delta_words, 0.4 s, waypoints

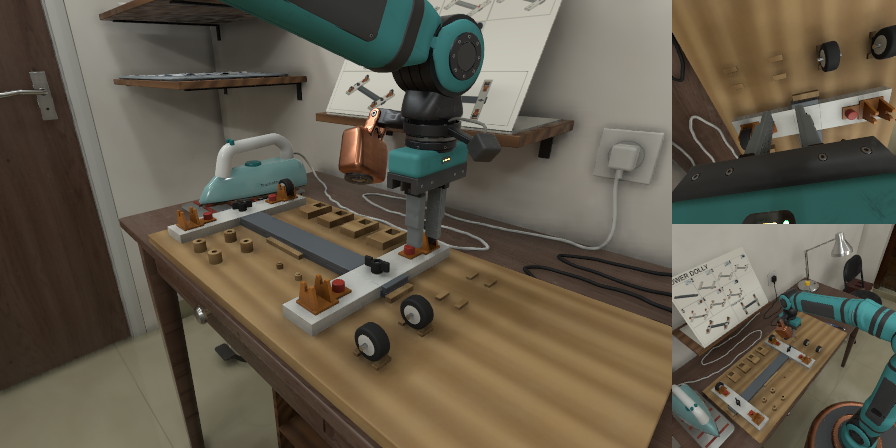R 117 219 494, 0 100 0, -74 0 -68, 32. Camera 1084, -1 38 93, 100 2 0

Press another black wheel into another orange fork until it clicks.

R left 23 down 9 near 88 cw 1
